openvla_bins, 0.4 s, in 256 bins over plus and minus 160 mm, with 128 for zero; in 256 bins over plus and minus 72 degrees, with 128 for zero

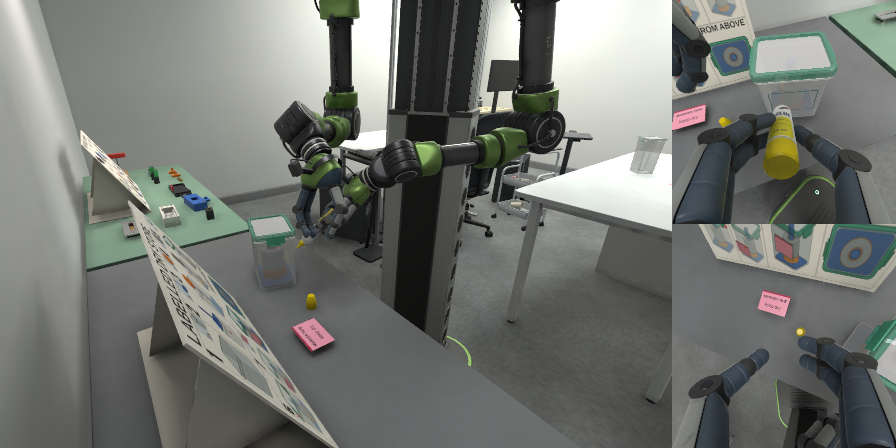R -33 13 700, -3 100 -1, -83 -2 56, 32, tips 0 -25 145, 12 24 146, -12 24 147. L -32 0 837, -72 70 2, -23 -26 94, 16, tips 0 16 144, 12 -17 146, -12 -15 146. Base. Camera 457, -1 -92 -39

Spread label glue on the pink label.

128 128 128 128 128 128 64 128 128 128 128 128 128 128 128 128 118 123 136 128 128 128 2 128 128 128 128 128 128 128 128 128 128 128 128
